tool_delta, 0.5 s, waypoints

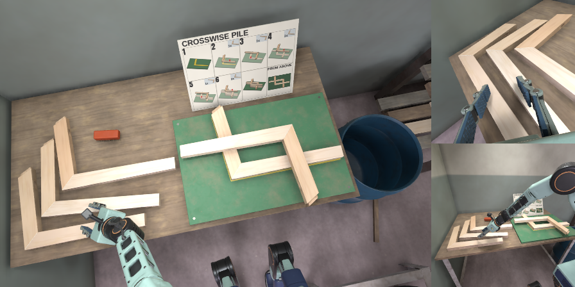R -440 988 31, -69 70 18, 24 0 97, 64. Base. Camera 1061, -2 96 28, 100 2 0

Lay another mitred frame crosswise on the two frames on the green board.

R541419584536500466500 B500500500
